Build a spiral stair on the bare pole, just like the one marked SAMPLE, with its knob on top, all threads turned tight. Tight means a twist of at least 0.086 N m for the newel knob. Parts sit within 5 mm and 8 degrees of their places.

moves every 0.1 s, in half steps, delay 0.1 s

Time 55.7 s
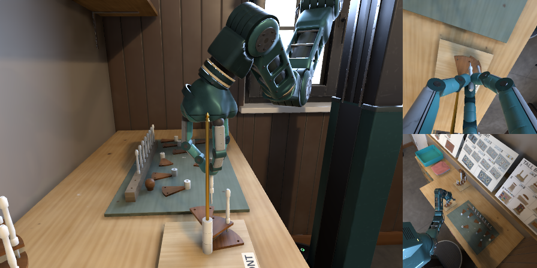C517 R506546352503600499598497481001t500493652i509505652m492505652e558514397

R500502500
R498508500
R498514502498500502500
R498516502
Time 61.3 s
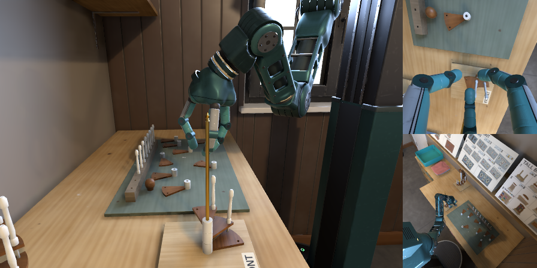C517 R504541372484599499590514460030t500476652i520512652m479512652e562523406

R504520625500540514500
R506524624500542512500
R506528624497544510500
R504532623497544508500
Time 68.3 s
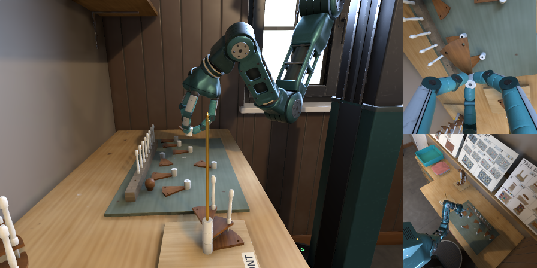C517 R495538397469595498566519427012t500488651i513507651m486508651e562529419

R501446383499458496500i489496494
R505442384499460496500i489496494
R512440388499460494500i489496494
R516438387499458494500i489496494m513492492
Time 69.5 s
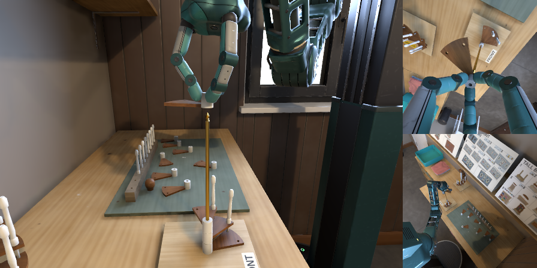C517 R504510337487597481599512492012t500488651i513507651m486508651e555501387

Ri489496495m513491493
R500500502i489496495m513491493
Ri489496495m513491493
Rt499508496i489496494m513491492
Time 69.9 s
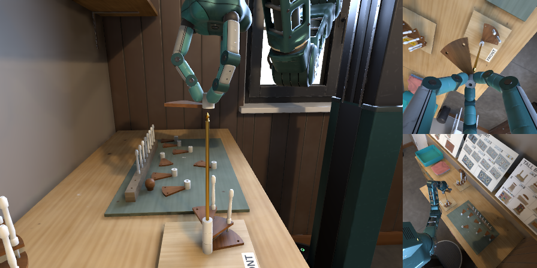C517 R504510336487597481599512493012t500488651i513507651m486508651e556501387

R500502502502500500500t499506497i491497496m510493494
R498506502506500499500t499505498i493498497m509494495
R496510502506500499500t499504499i495499498m508494496
R498512502504500499500t499503499i495500498m507495496
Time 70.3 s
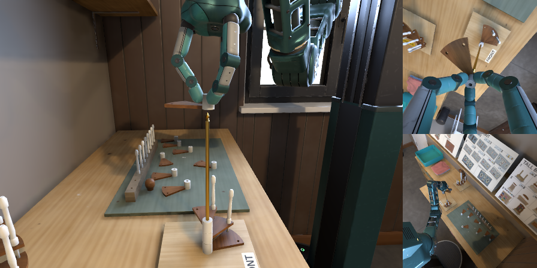C517 R504511337487598482599511493012t500488652i513508651m486508651e556501387

R500516502i496500498m506495496
R500518502i496500499m506495497
R500516500t500503498i496500498m505496497
Ri496500499m505496498
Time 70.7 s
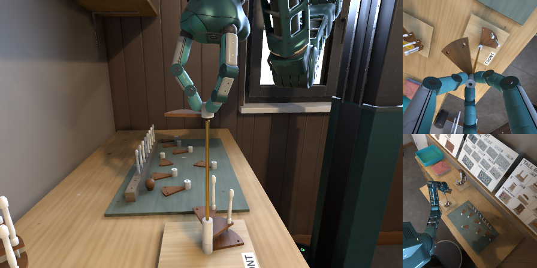C517 R504514337488598484599511493013t500487652i514508651m486508651e556502387

Rt500502499i496500499m505496498
Ri496500499m505496498
Ri496500499m506496497
R500506502i496500499m505496497
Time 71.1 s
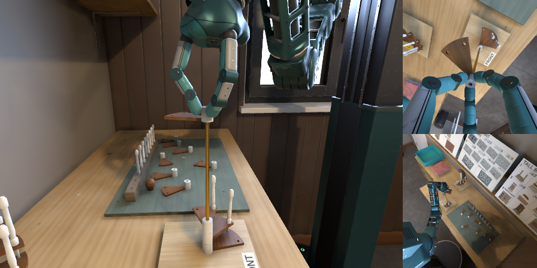C517 R504515337488598484599511493014t500487652i514508652m486508652e556503388

R500518502498502500500i496500499m505496497
R500534502491504505500i496500498m505496497
R502546502483508510500t500502499i498501499m503497498
R502552504478512515500i498501499m503497498
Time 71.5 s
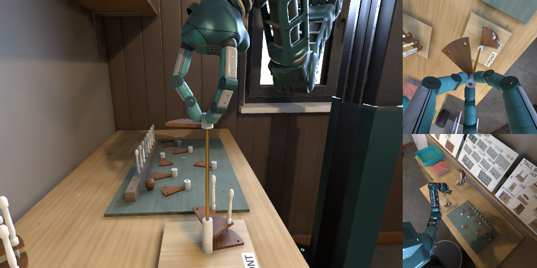C517 R504519337486597481599513491013t500487652i514508652m486508651e558506390

R502552504476516517500i498501499m504496498
R504550503476520517500i497501499m504496498
R504548503480522517500i497501500m505496498
R504548501486522514500i497501500m505496498
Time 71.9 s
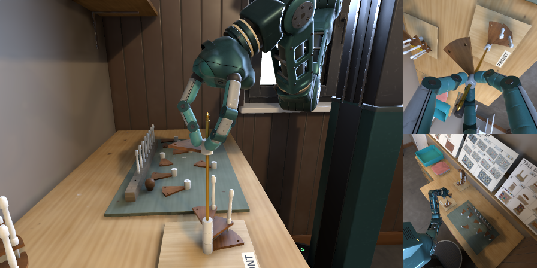C517 R504529337472590468595521477014t500487652i514508651m485508652e565519398

R502548502493522509500i497501499m505496497
R502552500497524504500i497500499m505496497
R502560500500526500500i497500499m505496497
R502564500500524500500i496500499m505496497
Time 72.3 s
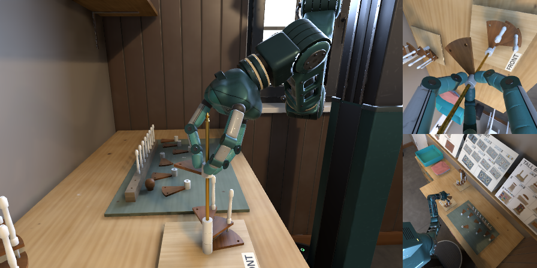C517 R504540338460586468588526460015t500487652i515509652m485509652e571524402

R500566500500522500500i496500499m505496497
R500560500500516500500t500503499i495500499m506495497
R500546500500510500500i495500499m505496497
R500532500t500502499i496500499m504496498
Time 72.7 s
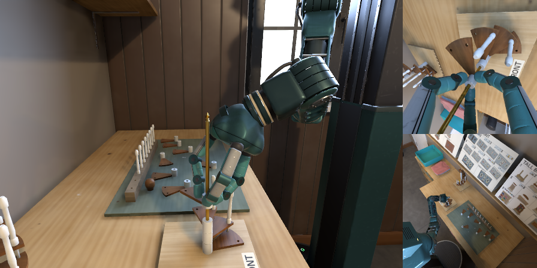C517 R505554337455586474580526447015t500487652i515509652m485508652e572524401

R500524500i496500499m504496498
R500516500i496500499m505496498
Ri497500499m505496497
Ri497500499m505496497
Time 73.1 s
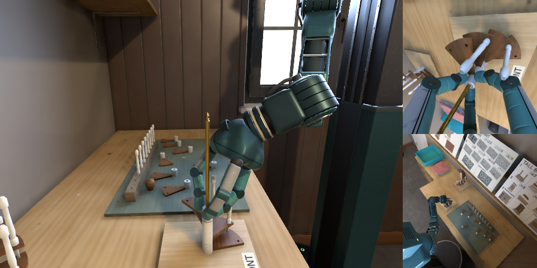C517 R505559338455586475579526445015t500487652i515509652m485509652e573524401

Ri497500499m505496497
Ri497500499
Rt500501500i498500500m502498499
Rt500499500i500500501m501500500
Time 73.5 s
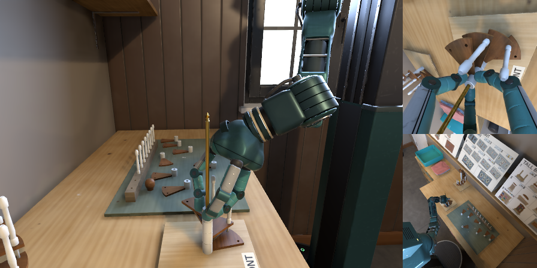C517 R505559338455586475580526445015t500487652i515509652m485509652e573524401

Ri501501500m499500500
Rt500498500i502501500m499501500
Rt500498500i503502500m498501500
Rt500497500i503502500m498501500
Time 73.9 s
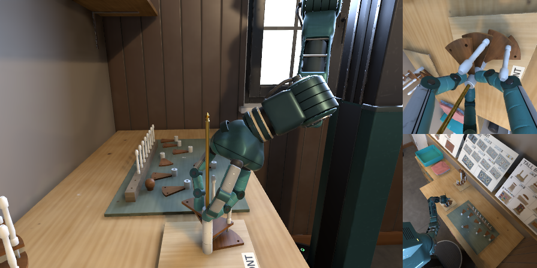C517 R505559338455586475580526445018t500485652i516509652m484509652e573524401

Rt500493500i505503500m496503500
Rt500493500i503502500m497502500
hold
hold
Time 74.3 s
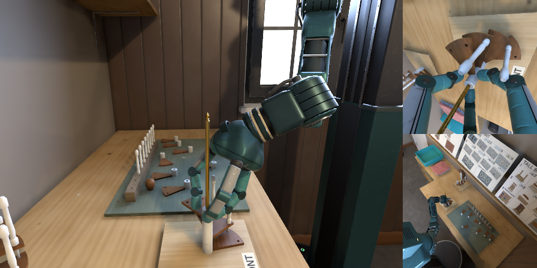C517 R505559338455586475580526445028t500478652i520512652m480511652e573524401

hold
hold
R509494507
R520486512
R530480516
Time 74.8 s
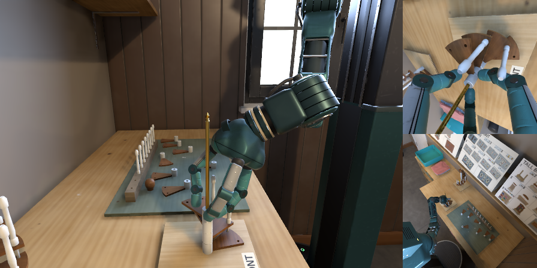C517 R506558338455586475580526445030t500476652i521512652m480512652e573524402

R533476520t500503500i498499500m502499500
R526470517498496498500t500505500i496498500m504498500
R514464512494492497500m504498500
R501456520493488495500t500501500i499500500m501499500
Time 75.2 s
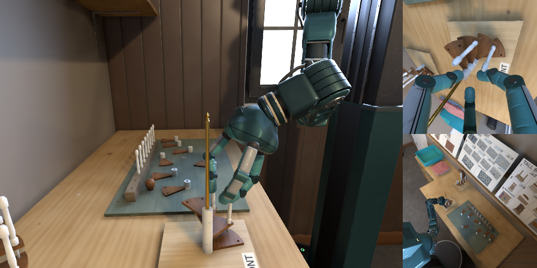C517 R512552342456586473581525447024t500480652i518511652m482510653e577527405

R488450534493486493500t500504498i495497498m506497497
R479454553497484490500t500501500i499499500m501499500
R469466571503482490500t500501499i498499499m502499499
R460478584511482489500t500502500i497498499m503498499
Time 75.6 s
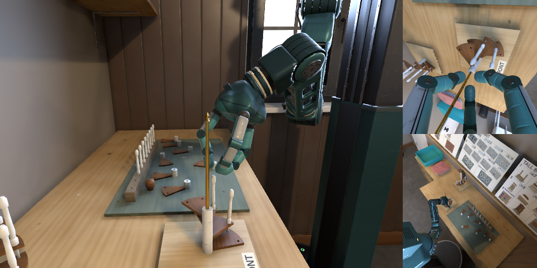C517 R510544348463586466587519453017t500483651i515509651m486508651e574530410

R454488593515484488500t500503499m504498498
R444498598521484489500
R434506601525486487500t500497501i503502502m497502502
R428510596525488487500i503502502
